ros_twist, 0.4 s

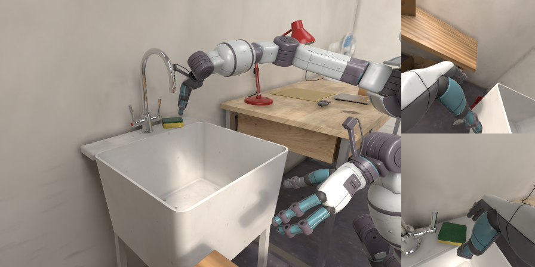R 977 -348 953, 29 -4 -96, 3 -100 5, 87, tips 21 4 153, 30 111 155, 6 111 155. L 690 304 897, 72 -40 -56, -40 -91 13, 119, tips 21 13 152, 30 -130 154, 6 -130 154. Camera 891 826 1267, 0 -94 -35, -100 0 0

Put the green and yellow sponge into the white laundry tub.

right_twist: {linear: {x: 0.027, y: -0.009, z: 0.010}, angular: {x: 0.02, y: -0.01, z: 0.05}}
right_gripper: {position: 0.087}
right_thumb: {thumb_x: 0.000, thumb_y: 0.000, thumb_z: 0.000}
right_index: {index_x: 0.000, index_y: 0.000, index_z: 0.000}
right_middle: {middle_x: 0.000, middle_y: 0.000, middle_z: 0.000}
left_twist: {linear: {x: 0.000, y: 0.000, z: 0.000}, angular: {x: 0.00, y: 0.00, z: 0.00}}
left_gripper: {position: 0.119}
left_thumb: {thumb_x: 0.000, thumb_y: 0.000, thumb_z: 0.000}
left_index: {index_x: 0.000, index_y: 0.000, index_z: 0.000}
left_middle: {middle_x: 0.000, middle_y: 0.000, middle_z: 0.000}
